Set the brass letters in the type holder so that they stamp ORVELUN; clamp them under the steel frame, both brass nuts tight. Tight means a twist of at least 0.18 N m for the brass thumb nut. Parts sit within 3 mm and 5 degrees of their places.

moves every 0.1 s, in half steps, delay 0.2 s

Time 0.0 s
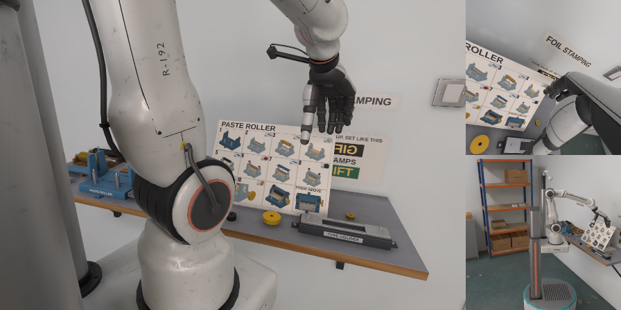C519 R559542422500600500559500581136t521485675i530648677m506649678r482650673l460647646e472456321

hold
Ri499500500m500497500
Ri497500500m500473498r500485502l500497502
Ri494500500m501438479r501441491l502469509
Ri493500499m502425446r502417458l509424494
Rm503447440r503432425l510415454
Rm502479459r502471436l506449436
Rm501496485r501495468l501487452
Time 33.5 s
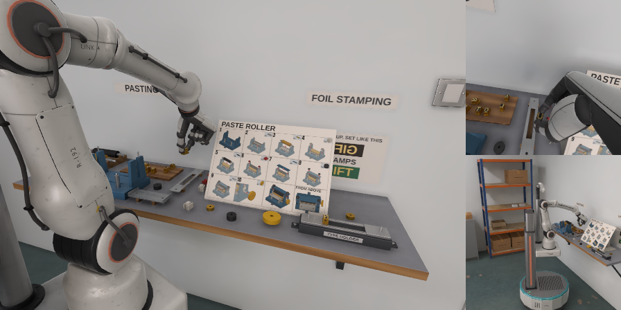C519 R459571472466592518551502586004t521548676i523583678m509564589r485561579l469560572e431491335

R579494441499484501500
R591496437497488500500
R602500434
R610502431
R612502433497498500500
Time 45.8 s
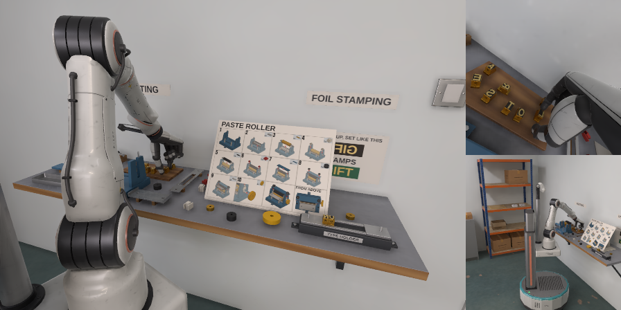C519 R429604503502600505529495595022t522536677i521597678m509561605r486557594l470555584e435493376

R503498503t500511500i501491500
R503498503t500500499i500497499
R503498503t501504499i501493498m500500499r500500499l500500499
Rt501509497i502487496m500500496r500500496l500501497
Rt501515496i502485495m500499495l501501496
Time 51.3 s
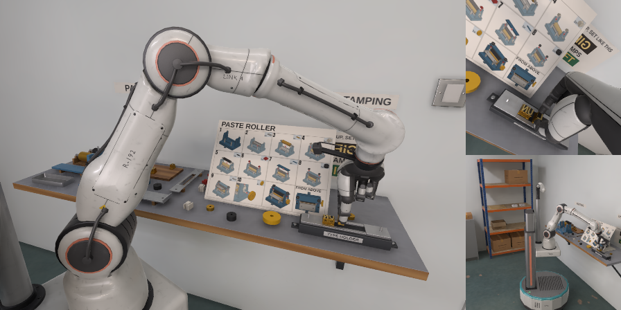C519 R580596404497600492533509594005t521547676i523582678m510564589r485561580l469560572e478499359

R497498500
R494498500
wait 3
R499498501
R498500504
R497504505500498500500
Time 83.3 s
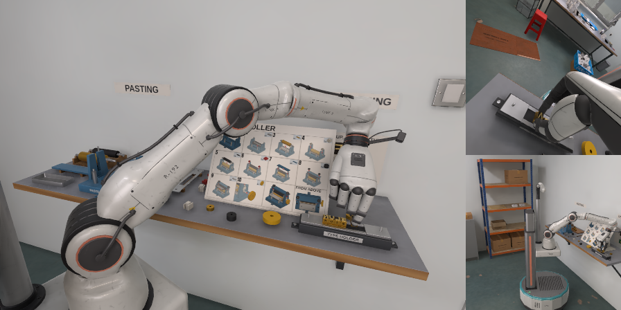C519 R587597402503600509467509406004t522548676i523583677m509565589r486561579l469559572e499521382

hold
R497498500
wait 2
R496500501497500500500
R493504504496500498500
R493508504496500498500
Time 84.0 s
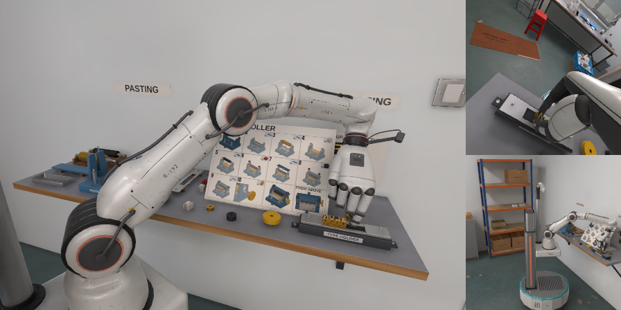C519 R586597402503600508467509406004t522548676i523583677m509565589r486561579l469559572e499521382

R493508501
R494508500
R495504494
R495500494499500501500
R496498498490500504500
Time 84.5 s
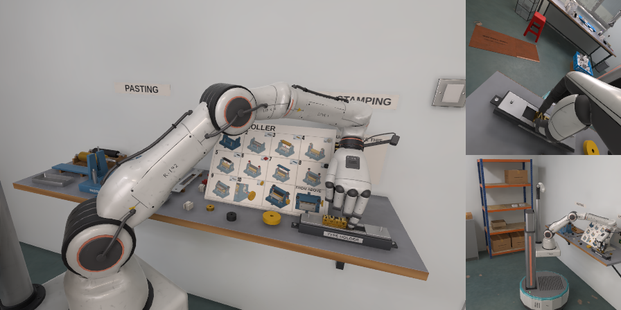C519 R585599402504600506467507406004t522549676i523583677m509565589r486561579l469559572e498521383

R497502505483500505500
R497504508481500506500
R495502507486500505500
R496502504
R497502503
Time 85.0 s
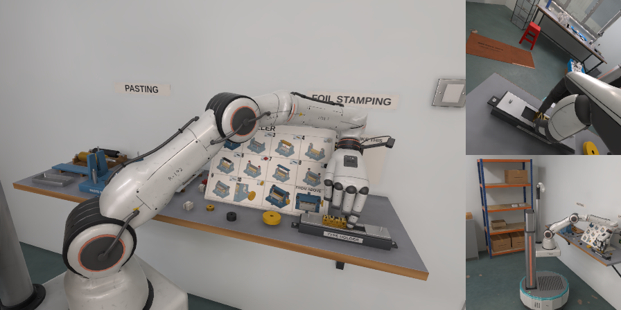C519 R584600403500600495467495406004t522548676i523583677m509565589r486561579l469559572e501526387

hold
hold
Rt501509498i501492498
Rt500503499i500497499
Rt500499500i500501500
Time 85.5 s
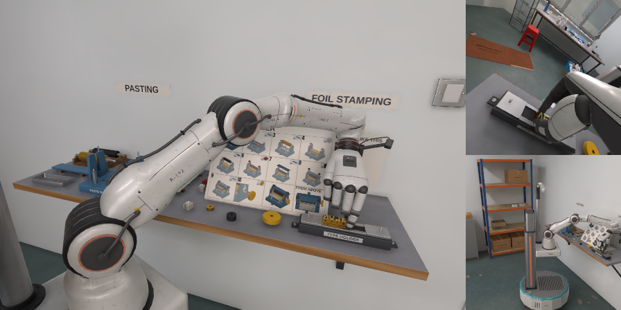C519 R584600403500600493467494406004t522549676i523584677m509565589r486561579l469559572e501528388

Rt500498500
Rt500497500i500501500
Rt500497500i500502499
Rt499492501i499507500m500500503r500499502l500499502
Rt499487501i499510500m500498506r500498506l500498505
Rt498486501m500498511r500498505l501497508
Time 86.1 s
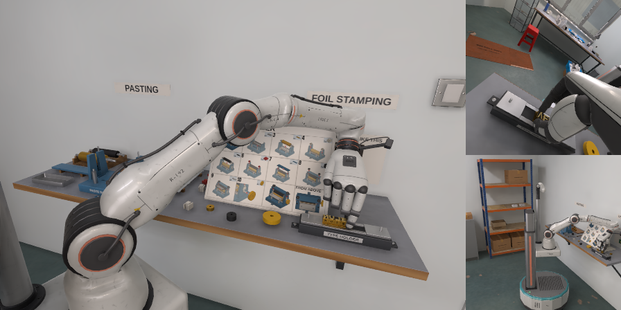C519 R584600403500600493467494406007t523547675i523586678m509564589r486561579l469559572e501528388

R499500499t499494500m500500507r500498509l501499506
Rt500500501m500502505l501500503
Rt500502500m500500503r500499507l500500502
R499496499m500500503r500500503l500500502
R499492499m500500503r500500502l500500502
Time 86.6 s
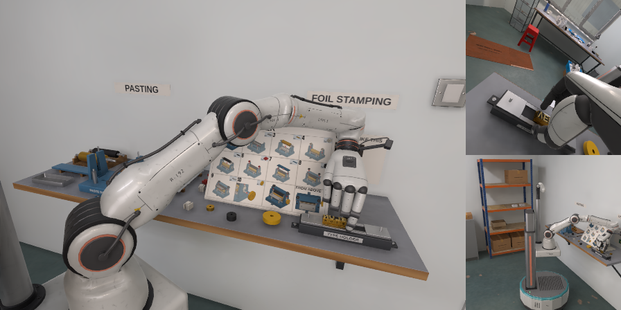C519 R584600403500600493467493406024t521535676i522597678m509563600r486558590l469557580e501528389

R496486498503500497500m500500503l501500502
R492474500507498496500l501500502
R484464501510498496500m500499502
R468460509512494495500l500499501
R449460518510488496500l500499501
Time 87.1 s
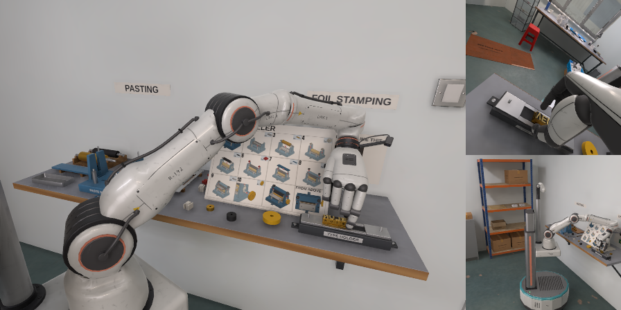C519 R584598403501600496467496406022t521536676i522597678m509563604r486557593l470556583e500525387

R426464531507482496500
R410472540503478497500
R397480546500476497500
R388484552499474499500
R387486550497472500500
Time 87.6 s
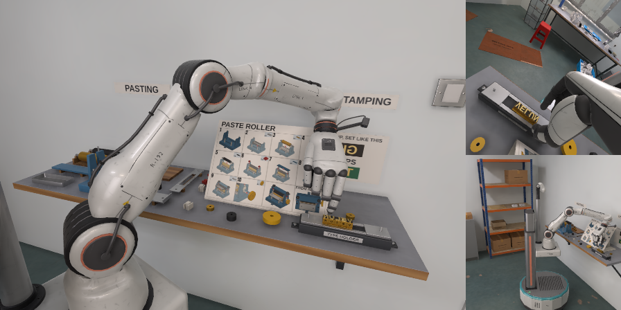C519 R569589410505600504480505402022t521536676i522597678m509562605r486557594l470555584e483508383

R389488550497472500500
R387488550497472500500
R389488550499474499500
R388488552499474499500
R388490552499472499500
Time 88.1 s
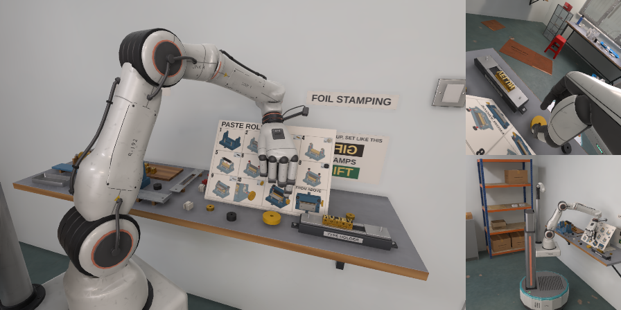C519 R535585425507600504509503400022t521536676i522597678m509562605r486557594l470555584e457495377

R388490552499472499500
R391492549500474500500
R386492553499472501500
R388492552500472500500
R388492552500472500500
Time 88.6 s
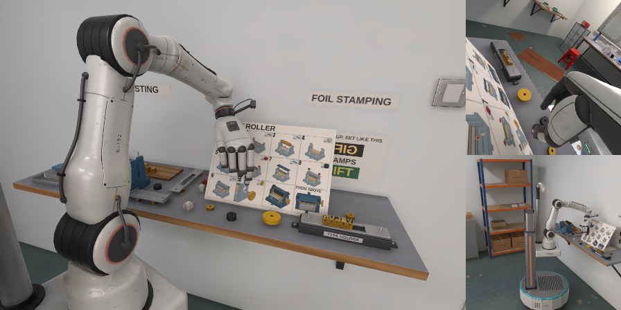C519 R507583438510599504533501405022t521536676i522597678m509562605r486557594l470555584e447492373

R389492550500472500500
R392494553501474499500
R393496558501474499500
R399498564501472501500
R402500571501472501500
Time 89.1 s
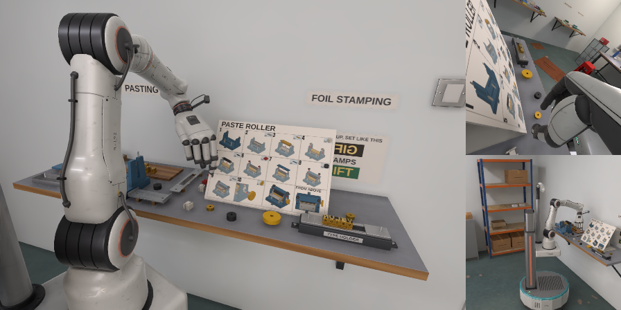C519 R476581452512599506556498417022t521536676i522597678m509562605r486557594l470555584e439492373

R411504577503474500500
R416508583503476500500
R417512587503476500500
R420512587503474500500
R417512587504474499500
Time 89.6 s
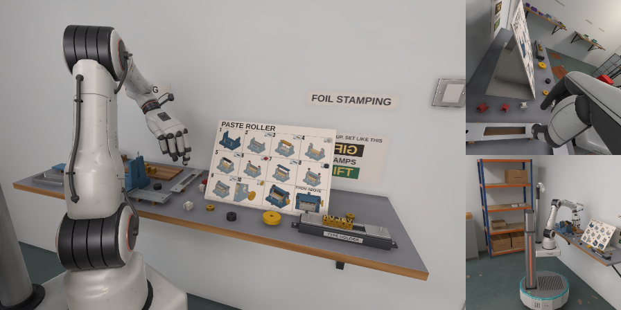C519 R450582472512599508575497434022t521536676i522597678m509562605r486557594l470555584e432496385

R417514582504474499500
R415518579504474499500
R418518573504476499500
R417520566506476500500
R420522561506476500500
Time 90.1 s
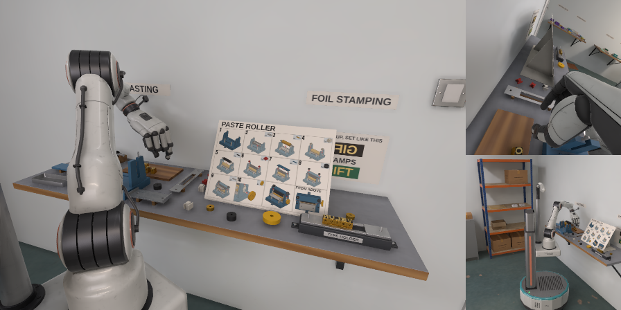C519 R424587496512599512589494455022t521536676i522597678m509562605r486557594l470555584e418509404

R430526554506480500500
R442530546504482499500
R460528533503486500500
R476522521504492502500
R489518512
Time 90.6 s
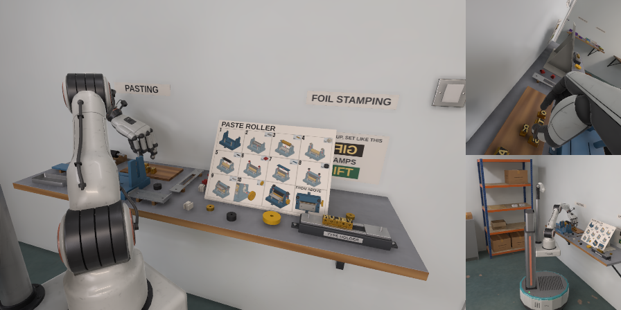C519 R405593510511598516596493471022t521536676i522597678m509562605r486557594l470555584e409519412

R498514504
hold
hold
hold
hold
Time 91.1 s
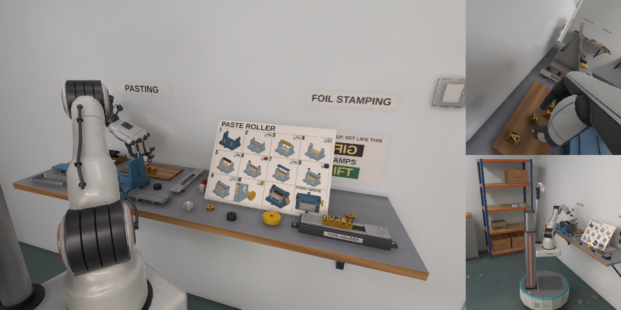C519 R401598513510598517596494474022t521536676i522597678m509562605r486557594l470555584e407522413

hold
hold
R503498497
R504498496
hold
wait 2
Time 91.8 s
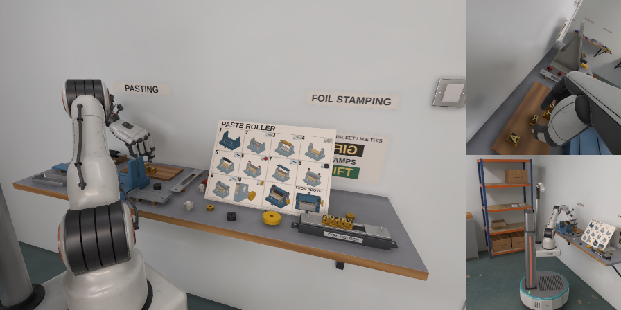C519 R402598513510598518597495474022t521536676i522597678m509562605r486557594l470555584e408521413

R501504501
R504512504
R505520506
R504524504
R501520501
R501512499
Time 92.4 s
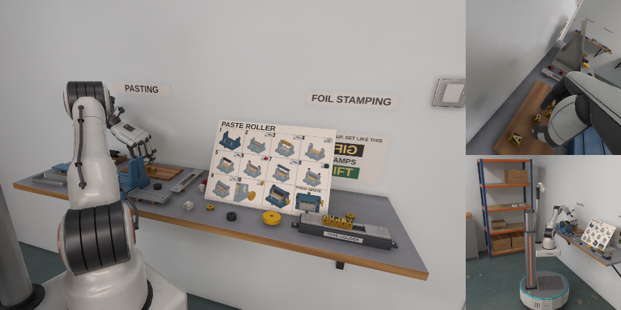C519 R403602514510598517597494474022t521536676i522597678m509562605r486557594l470555584e408523414

hold
R501500499
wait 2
Rt500502500
Rt500507500i500493500
Rt500511500i500490500
Rt500510500i500490500
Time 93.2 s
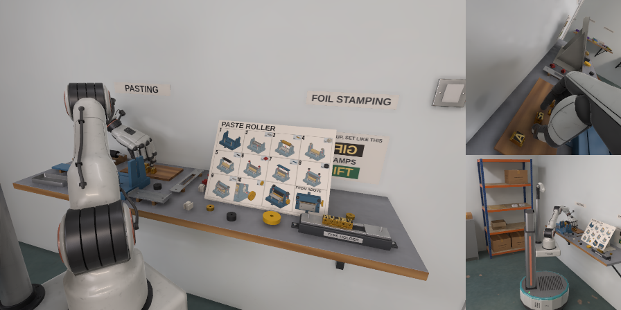C519 R403604514510598518597495474022t521536676i522597678m509562605r486557594l470555584e407524415

Rt500510500i501490500
Rt500502499i500497499m500500499
Rt500506498i501493498m500500496r500500497l501501497
Rt501511496i502488496m500499495r500500496l501501496
Rt501513496i502488496m500500495r500500496
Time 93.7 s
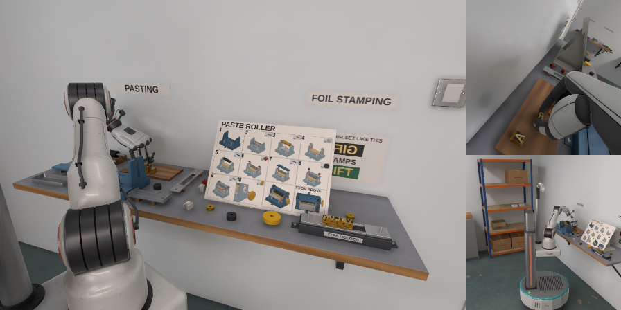C519 R403604514510598518597495474005t521548676i522585678m509562605r486557593l470555584e407524415

Rt501514496i502488496m500500495r500500496l501501496
Rm500500496r500500496
Rm500500496r499500496l500501497
Rm500500496r499501496l500501497
R500496497m500500496r500501496l500501497
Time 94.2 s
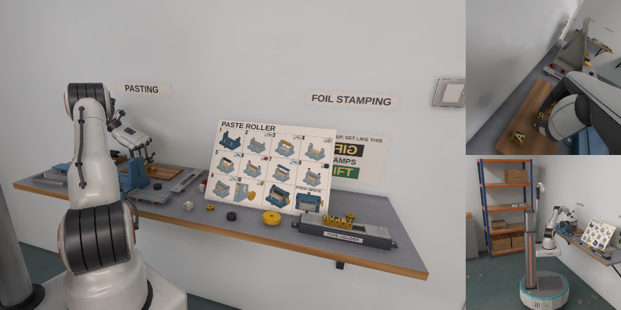C519 R403604514510598518597495474003t521549676i523584677m509562598r486557587l470557578e407524415

R500492497t502513496m500500496r500501496l500501497
R502486496m500501496r500501497l500501497
R506474495
R510462491m500501498r499502498
R524454479
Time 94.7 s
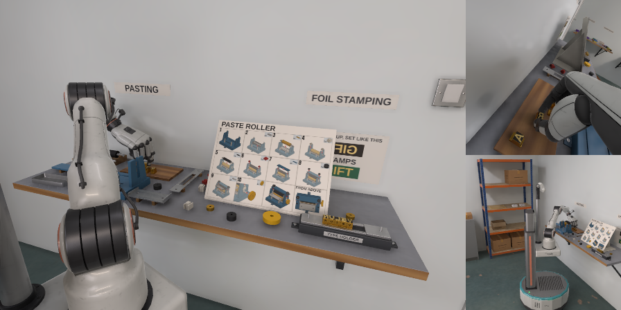C519 R403603514510598518597495474003t522549676i523584677m510563591r486558581l469559573e408523414

R543450464
R564452451
R577458439500498500500
R589462429499498499500
R595464423
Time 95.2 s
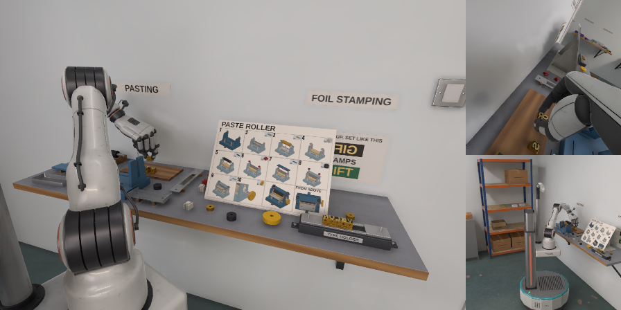C519 R412592508510598518597495475003t522549676i523584677m510564589r485560580l469559572e414512406

R595466421499500499500
R595466418
R593468418
R594468416
R593470418497500497500
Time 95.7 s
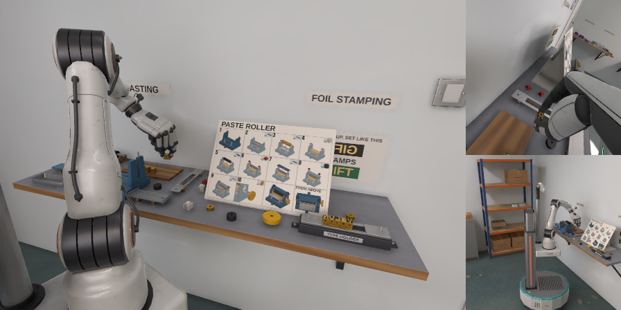C519 R437583488509598519597496477003t522549676i523584677m510564589r485560580l469559572e428496383

R592472420497498497500
R598480424499494499500
R603488427499488499500
R606498433499480499500
R610504437499476499500
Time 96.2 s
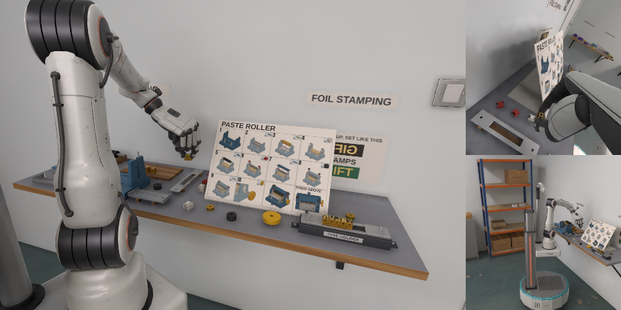C519 R465576465507598519598496481003t522549676i523584677m510564589r485560580l469559572e438489351

R608510444499474499500
R608512450499472499500
R606514451500470497500
R602514452500472497500
R598512453500474497500
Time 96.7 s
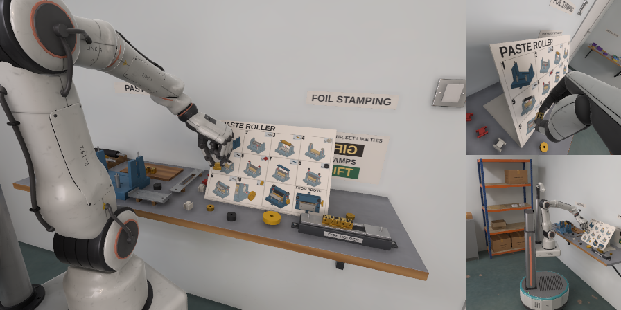C519 R491578451501598519600498503003t522549676i523584677m510564589r485560580l469559572e434491335

R592512456500474497500
R589510458500476497500
R582510462500478497500
R573506467500480497500
R566506468499482499500
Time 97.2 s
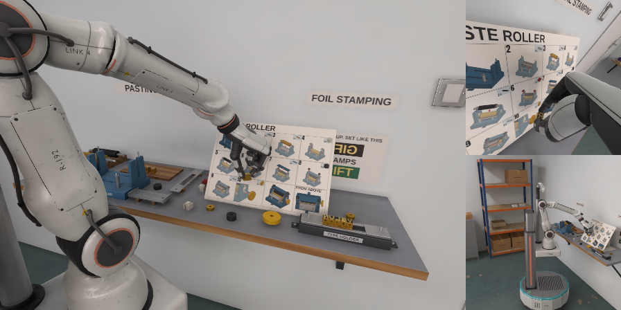C519 R518582439494598519595499531003t522549676i523584677m510564589r485560580l469559572e425491339

R563506468499484499500
R561504470501482499500
R563504468501480499500
R564504467499478499500
R570506462499474499500
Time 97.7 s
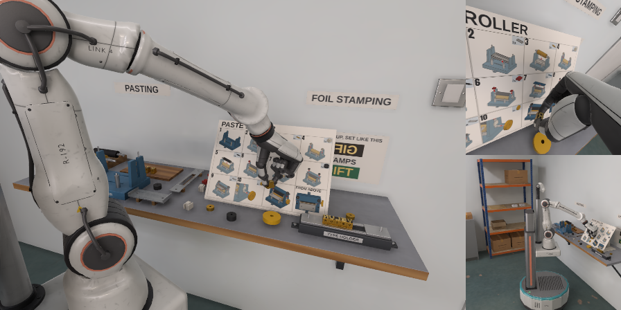C519 R534584431491598518588500547003t522549676i523584677m510564589r485560580l469559572e430490347

R576508459500472500500
R583508455499470501500
R591508451499466501500
R596508449497464500500
R599510446497464500500
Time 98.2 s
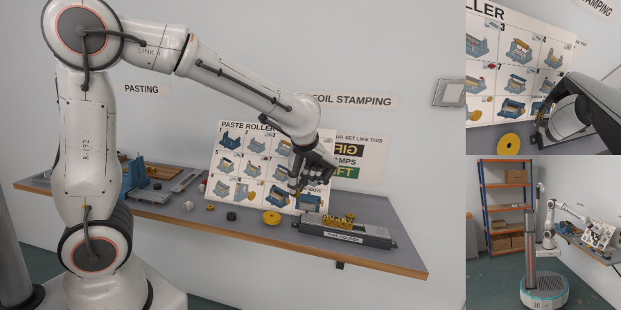C519 R554586421486598514574501567003t522549676i523584677m510564589r485560580l469559572e449490355

R595510447499464501500
R592512450499466501500
R582516457497470500500
R564520467496476501500
R544522477496484501500
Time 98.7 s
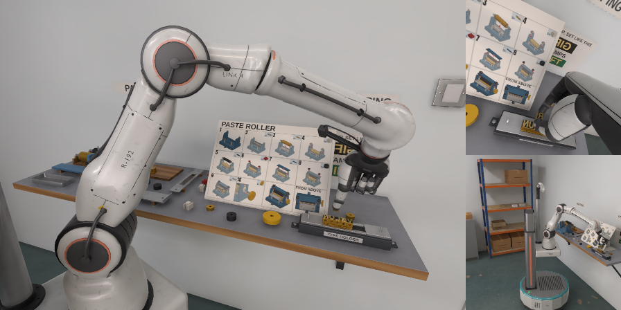C519 R583590406481598506544504590003t522549676i523584677m510564589r485560580l469559572e487504357

R528522486494490500500
R513518494
R503512497497498500500
R497506500497500500500
hold
